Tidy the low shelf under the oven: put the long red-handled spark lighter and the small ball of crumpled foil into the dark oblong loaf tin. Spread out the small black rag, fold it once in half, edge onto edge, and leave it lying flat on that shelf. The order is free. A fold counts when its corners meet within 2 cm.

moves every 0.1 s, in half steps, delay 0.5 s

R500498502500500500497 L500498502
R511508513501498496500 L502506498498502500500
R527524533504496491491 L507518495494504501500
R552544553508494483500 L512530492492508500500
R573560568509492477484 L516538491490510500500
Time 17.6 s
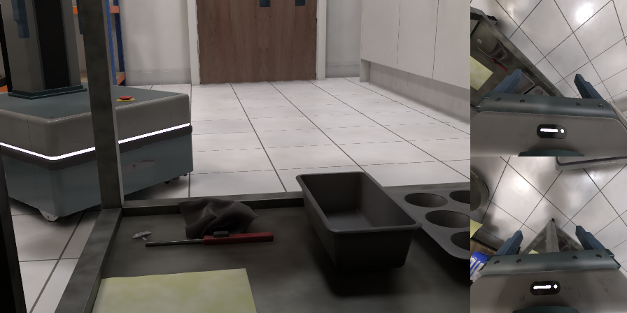C517 R422515488500600500565500576110e355491540 L527505519500600500565500576110e466469583

R591570570510490476500 L517544489487512501500
R602574564506488475492 L517550487485512501500
R610576548503484478500 L518556486483512502500
R618576531500482482493 L520560486481512502500
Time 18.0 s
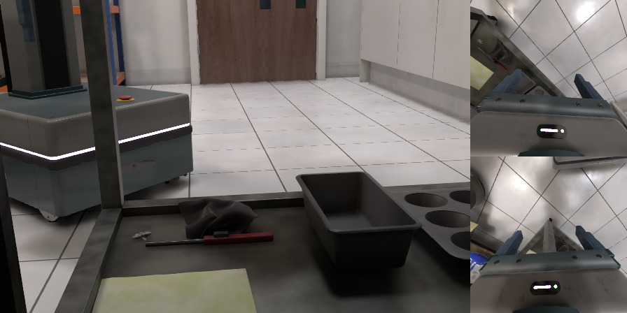C517 R426518492504600502563496577101e357492545 L527507518500600498566502575110e466469584

R621574511495480485500 L520560486481510504500
R623570493492478488493 L518560486481510504500
R621566474487476493500 L517560487481508504500
R618560457482474496492 L515560487479506503500
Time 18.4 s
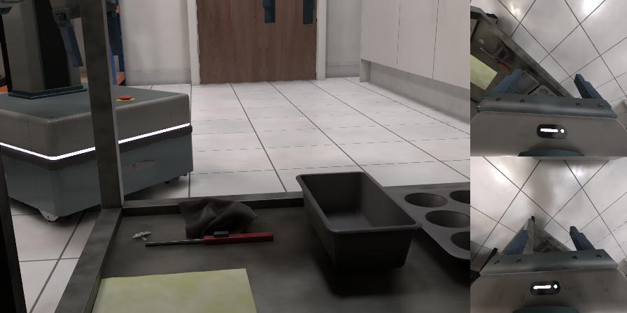C517 R439529502516599507558485580086e362492555 L530514517499600492571507571110e468470586

R617554438478474499500 L517560487478504505500
R610548422475474501493 L517560489476504505500
R601542406472474504500 L517560489476502505500
R592536394470476506492 L518560494477502503500
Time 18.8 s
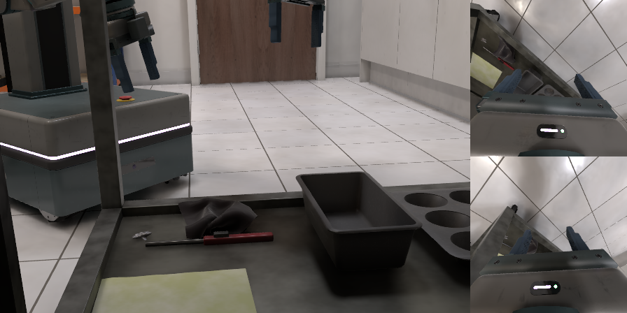C517 R461543503523597507545483588072e379490557 L533526514496598480575516564110e473470590

R580528381466478505500 L518560494477500501500
R572520371464480504490 L519558496477500501500
R560514360461484501500 L519556498480498499500
R552510354459486499493 L516550502482498498500
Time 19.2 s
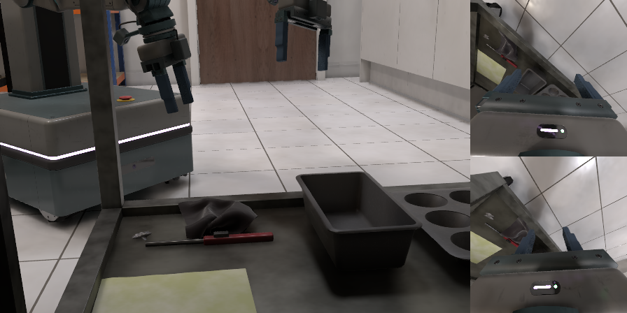C517 R478551494522597499533493594057e391487550 L536535512492595470576525560110e477470592

R541510364460488495500 L514544503485498495500
R531508380463490492500 L514538503487498493500
R519504414471494491500 L510528502489500493500
R507500450 L505516503
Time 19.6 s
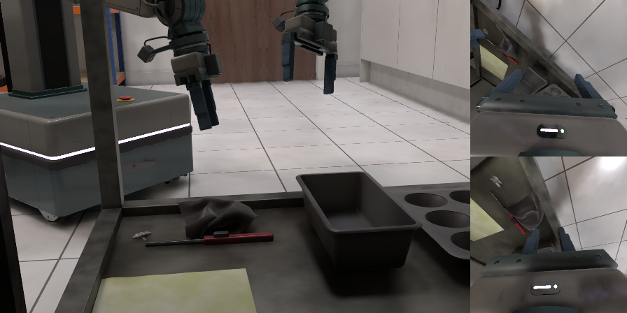C517 R491557475520597484521511597039e406480535 L539546511491590458576534556110e481469594

hold
hold
hold
R498496500
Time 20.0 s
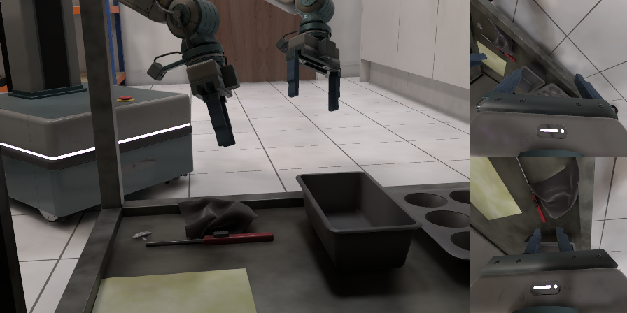C517 R498560454524591466515531594032e417469519 L542554511494587450576536554110e485467595

hold
hold
hold
hold
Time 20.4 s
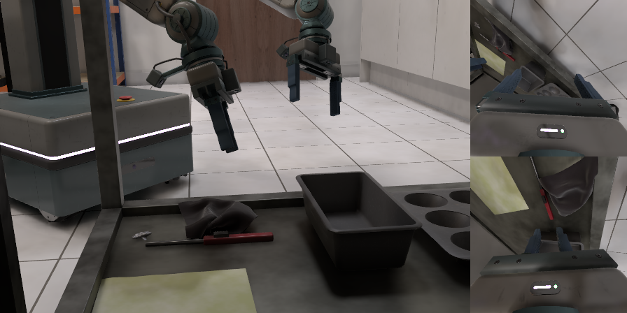C517 R499560450526588461515536592032e420465515 L542555511495586449576537553110e487466595

R498494502 L498494502
R495492503
L496494501
hold
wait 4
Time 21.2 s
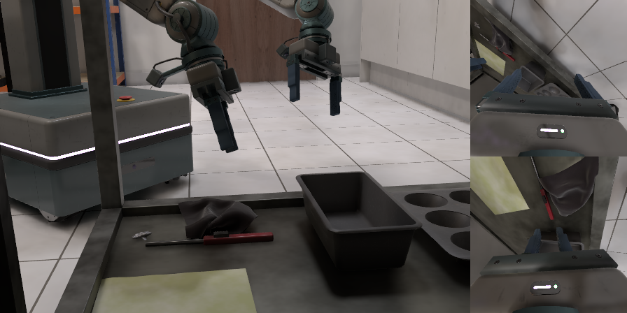C517 R499560450526588461515536592032e419466516 L542555511495586449576537553110e486467595

L500494500
Re498510502 Le500506500
R500494500e495518505 Le498514502
Re492526508 Le495522505
Re492528508 Le492526506
Re490530510 Le492528506
Re490534510 Le492532506
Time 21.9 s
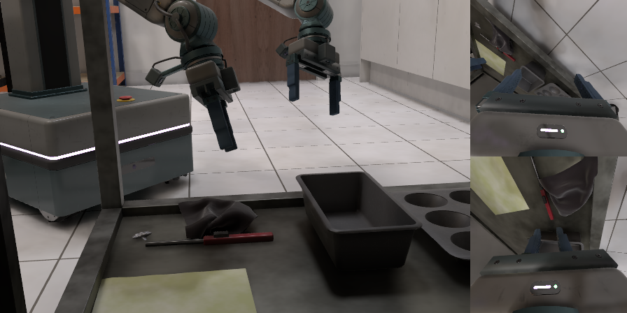C517 R499559450526588461515536592032e419466516 L542555511495586449576537553110e486467595

Re490538510 Le490536506
Re489542512 Le490540508
Re489544512 Le490542508
Re489548512 Le490544506
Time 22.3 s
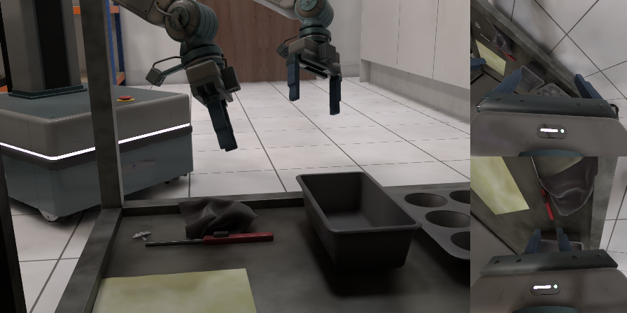C517 R499559450526588461515536592032e417470517 L542555511495586449576537553110e485470596

Re489550512 Le490546506
Re491552510 Le490550506
Re491552510 Le492550506
Re491554510 Le493552505
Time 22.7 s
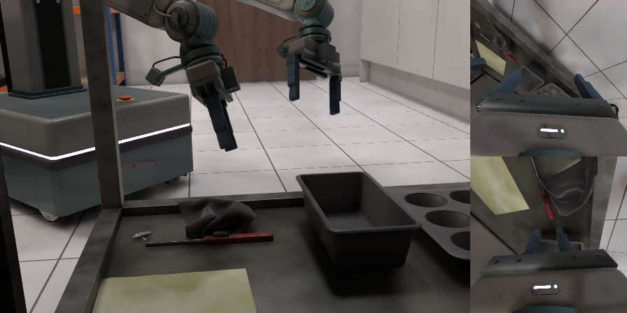C517 R499559450526588461515536592032e415477519 L542555511495586449576537553110e483477598

Re494556509 Le493554505
Re494558509 Le493556503
Re496558507 Le495556503
Re496558507 Le496556501
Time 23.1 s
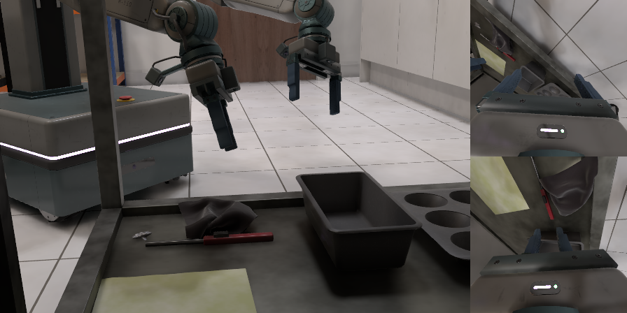C517 R499559450526588461515536592032e413485522 L542555511495586449576537553110e481485599

Re499558506 Le498556500
Re499558504 L498496500e498556500
Re501556504 Le500556498
Re502556502 Le500554498
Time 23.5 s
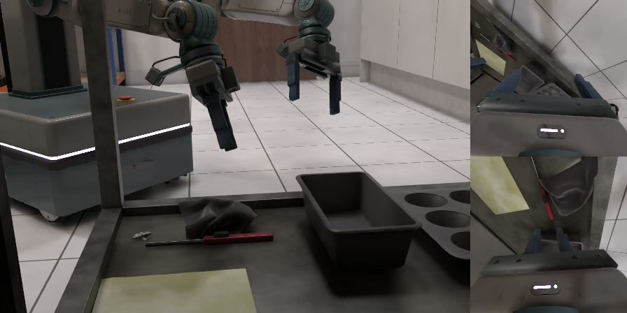C517 R499559450526588461515536592032e412494524 L542555511495586449576537553110e479494600

Re503554503 Le503552497
Re504552501 Le505552497
Re504552499 Le505550495
Re506552499 Le505550495
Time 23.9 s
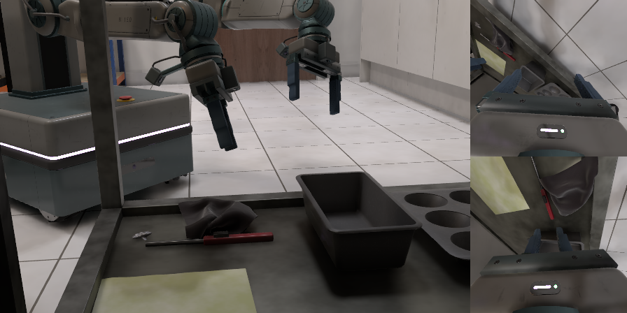C517 R499559450526588461515536592032e412504525 L542555511495586449576537553110e478503600

R498496500e507552497 Le508550494
Re507552497 Le508550494
Re509550498 Le508548492
Re509548496 Le508546492
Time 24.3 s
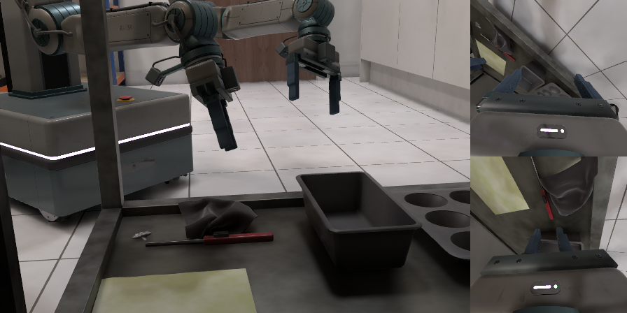C517 R499559450526588461515536592032e412513526 L542555511495586449576537553110e478512600

Re509546496 Le510546492
Re512546494 Le510544492
Re512546494 Le510544492
Re512544494 Le510544490
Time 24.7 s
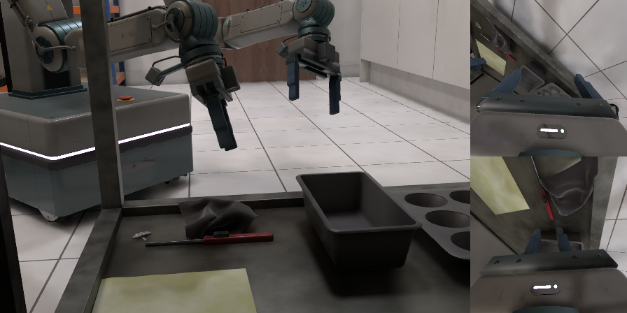C517 R499559450526588461515536592032e413522526 L542554511495586449576537553110e478521599

Re512544492 Le512542491
Re512544492 Le512542491
Re514544493 Le513542489
Re514544493 Le513542489
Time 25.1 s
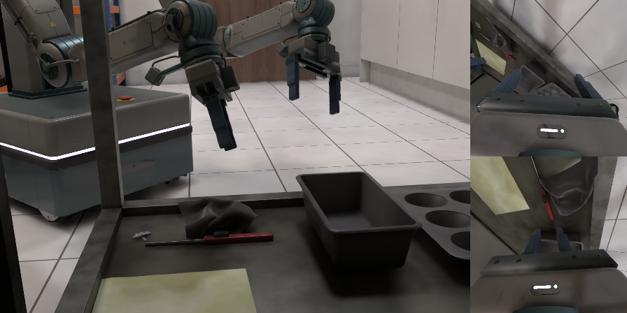C517 R499559450526588461515536592032e414530525 L542554511495586449577537553110e479529598

Re514542491 Le515542489
Re514542491 Le515540489
Re514540491 Le515540489
R500498500e515540489 Le515538487
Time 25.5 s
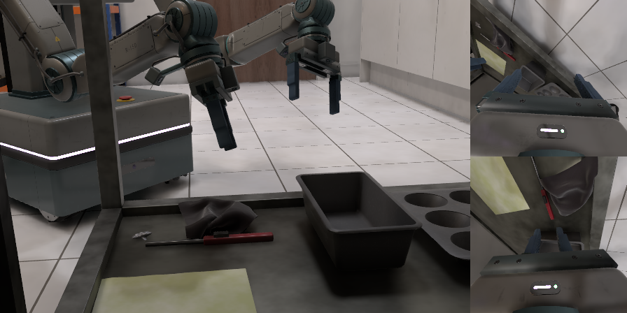C517 R499559450526588461515536592032e417539524 L542554511495586449577537553110e481538596

Re514536491 L500498500e515534489
Re512532491 Le512530491
Re512526492 Le512526492
R500498500e510524492 Le510522492
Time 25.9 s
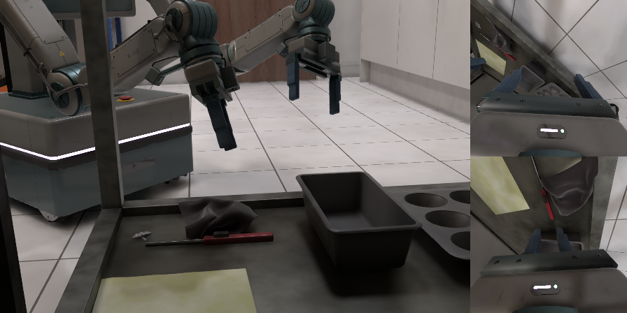C517 R499559450526588461515536592032e418544523 L542554511495586449577537553110e483543594

Re510522494 Le510520492
Re508520494 Le510518494
Re507518495 Le507516495
Re505516495 Le507514495
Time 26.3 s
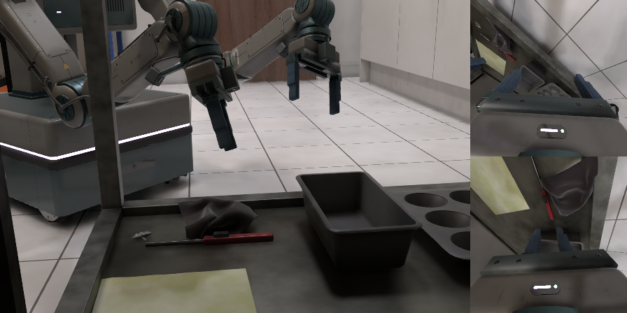C517 R499559450526588461515536592032e421550522 L542555511495586449576537553110e485549592

hold
Re503510497 Le505510497
hold
R500500502 L500500500
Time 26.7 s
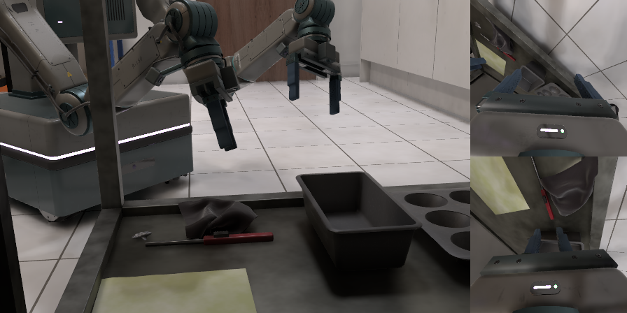C517 R499559450526588461515536592032e423554521 L542555511495586449576537553110e486552591

hold
hold
hold
R510516492502498509500
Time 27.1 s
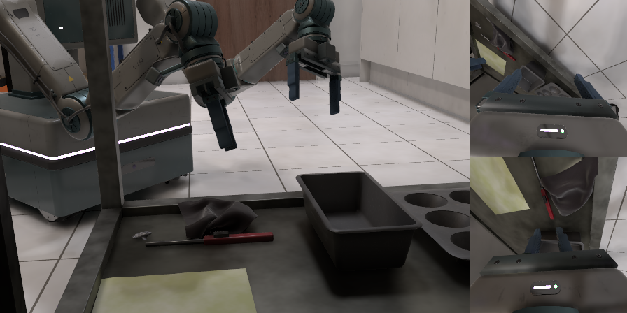C517 R499559450526588461515536592032e424556520 L542554511495586449577537553110e487555590

R522534483504494517500
R535558473508492528500
R539574466510490535500
R533586462512490540500
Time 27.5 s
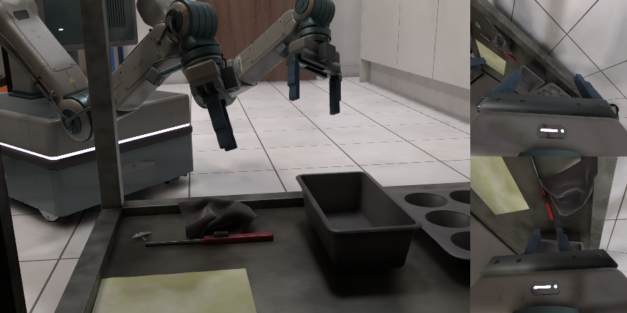C517 R499559450526588461515536592032e424556520 L542555511495586449577537553110e487555590

R525590461512490540500
R519590463510492537500
R512586464507492532500
R507574471503494523500
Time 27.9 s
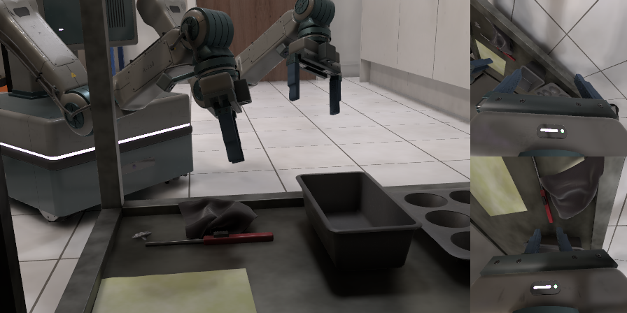C517 R503566447518592465509534593032e426553517 L542555511495586449576537553110e487555590

R501562480501496513500
R499546487
R499534494
hold
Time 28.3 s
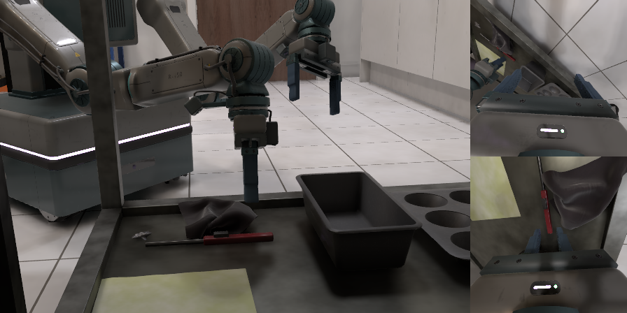C517 R507581441498596471497529596032e433540509 L542555511495586449576537553110e487555590

R500508500
hold
R498506500500500500497
hold
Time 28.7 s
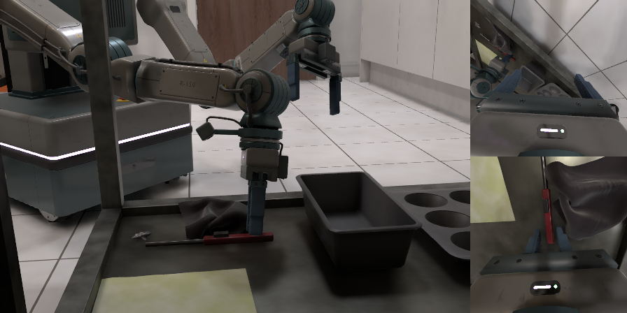C517 R508592437491596472493527596032e438528502 L542555511495586449576537553110e487555590

hold
hold
hold
hold
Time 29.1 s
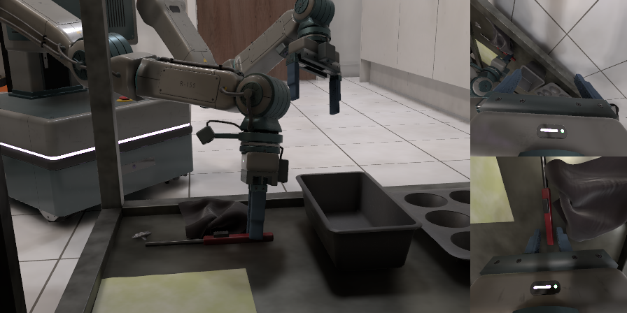C517 R508592437491596472492527596032e438527502 L542555511495586449577537553110e487555590

hold
R498506500498500500496
hold
R498504502498500500496
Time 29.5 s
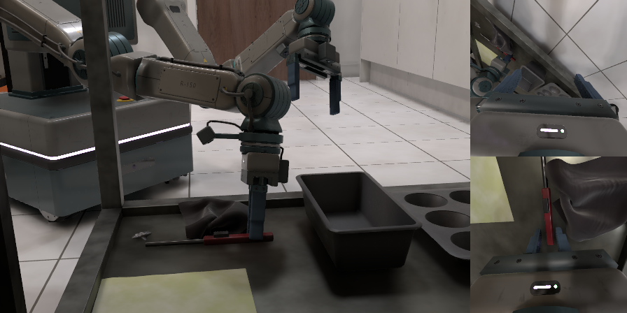C517 R508592437491596473492527596029e438527502 L542555511495586449576537553110e487555590

hold
R498504502500500500496
hold
R498502500500500500496
hold
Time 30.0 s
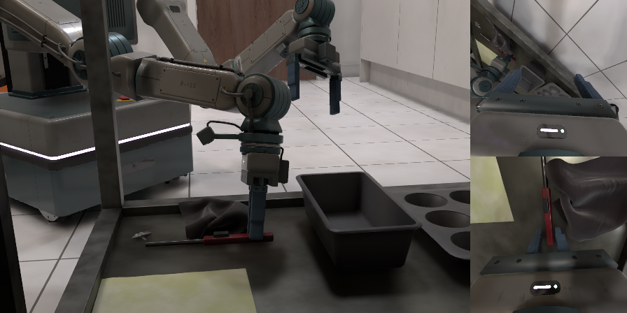C517 R508592437491596472492527596021e438527502 L542555511495586449577537553110e487555590

R498502500500500500496
hold
R500492502500500500496
R502472502500498500505
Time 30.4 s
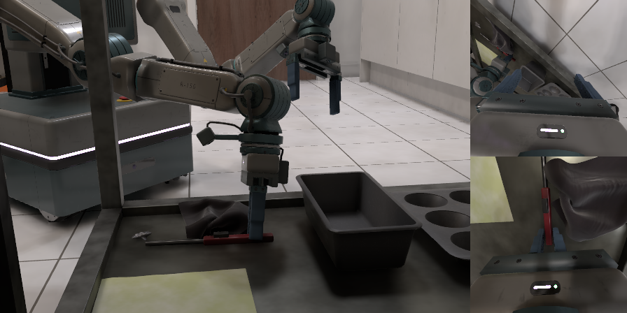C517 R508592437491596472492527596015e438527502 L542555511495586449577537553110e487555590

R514442503498490498500
R528410504499478496500
R543398508500466492505
R553406512500458492500
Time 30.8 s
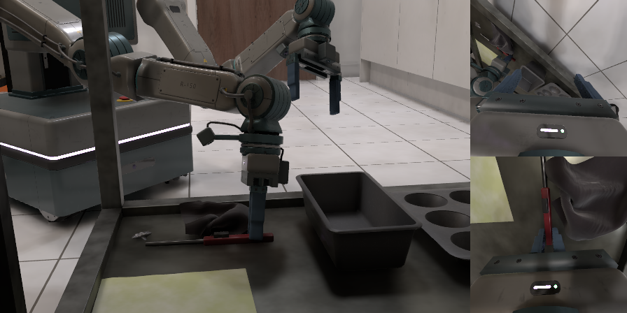C517 R508592437491596472492527596014e438527502 L542555511495586449577537553110e487555590

R559422513500454490500
R560436516498452489500
R560448518496452489500
R559456522496452489500
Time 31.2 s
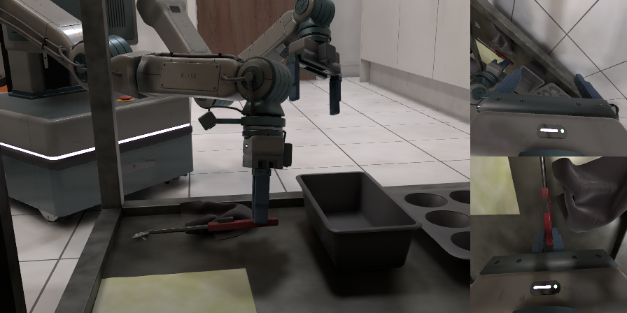C517 R511584437494596472486527595013e438528503 L542555511495586449576537553110e487555590

R558462523494452488500
R558466525495452487500
R555474527495452487500
R553478528495452487500
